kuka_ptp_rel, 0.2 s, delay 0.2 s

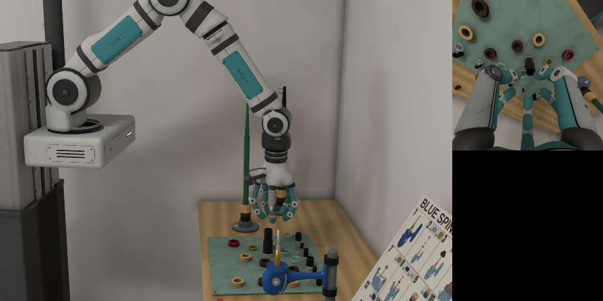R joints 0 41 103 6 35 -90, 589 12 125, 0 6 -100, 10 99 6, 48, tips 0 -32 146, 30 -10 147, 19 26 147, -19 26 147, -30 -10 146. Torso joints 744. Camera 629 -1504 681, -11 96 -25, 99 11 1

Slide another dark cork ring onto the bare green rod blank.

PTP_REL {A1 2.99, A2 3.70, A3 -5.16, A4 -0.57, A5 1.31, A6 -0.65}
GRIP(48.1)
